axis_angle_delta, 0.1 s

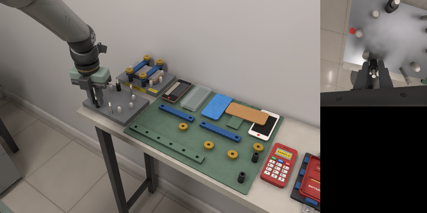R 511 81 893, 0 0 -100, 34 -94 0, 16. Base. Camera 98 -479 1439, 60 45 -66, 57 -82 -4

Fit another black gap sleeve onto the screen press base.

position: 0.0 0.0 -0.1; gripper: 2.9
base: 0.0 0.0 0.0
